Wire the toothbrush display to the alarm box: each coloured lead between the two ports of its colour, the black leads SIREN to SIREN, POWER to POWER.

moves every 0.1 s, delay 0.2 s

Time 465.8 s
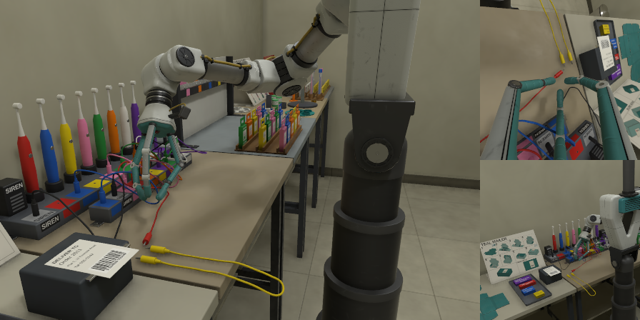C518 R453575429498579438412469464022t500482700i515509699m485509699e534523519

R503529475500504500500
R502528477501504500500
R502523482
R501517487
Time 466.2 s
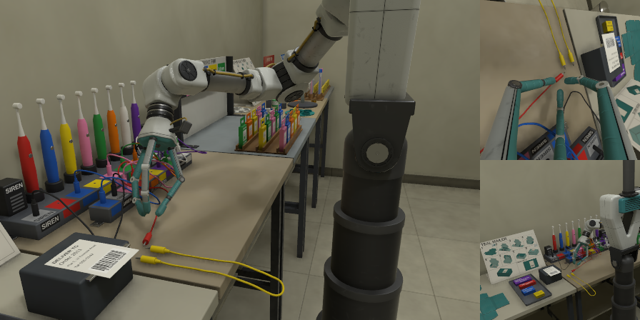C518 R453584422496579438411469467022t500482700i515509699m485509699e534529514

R501513491
R501510493
R500506495
hold
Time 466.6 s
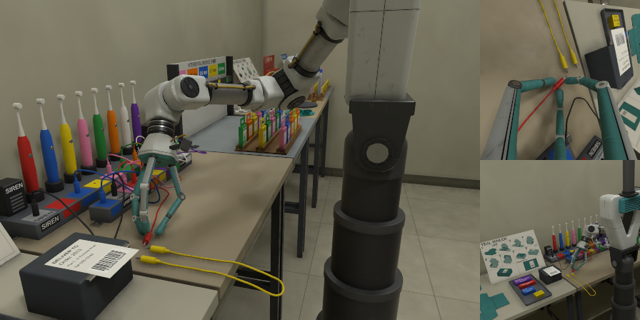C518 R453590418495579439410469468022t500482700i515509699m485509699e534532511

R501501499500501500500m500499500
Rt500502500i499499500m502498500
R501501499t500504500i497498500m504497500
hold
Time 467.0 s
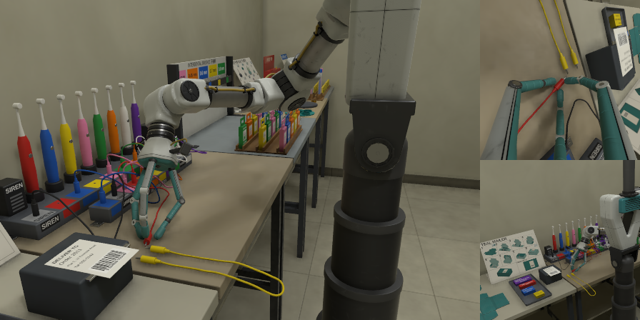C518 R453591418494579439410469468020t500484699i514509699m486509699e535532511

Rt500499500i501500500m500499500
Rt500502499i496498498m504497498
Rt500504499i495497498m506496498
hold
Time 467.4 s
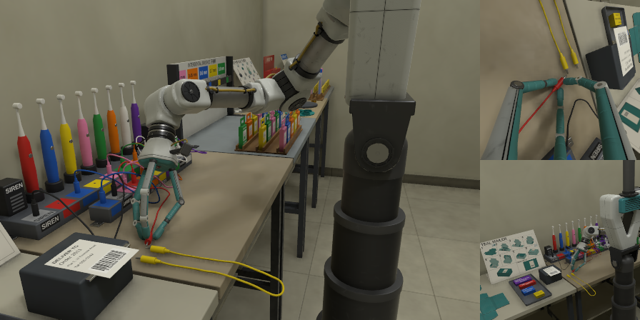C518 R453591417494579439410469469014t500487699i512507699m489507699e535532511

Rm503496499
Rt500502499i500499500m502496499
hold
hold
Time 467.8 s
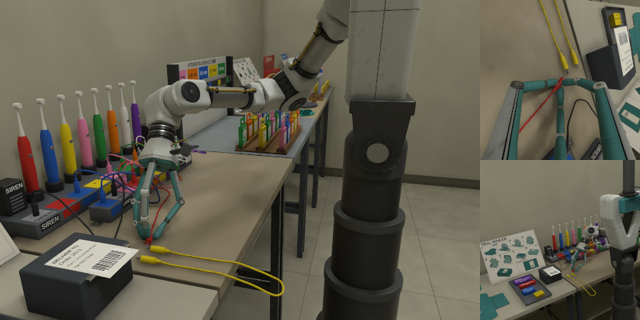C518 R453591417494579439410469469011t500488699i509505697m490507699e535532511

hold
R500499499
R500495499
R500490499501501500500
R500486499502505499500
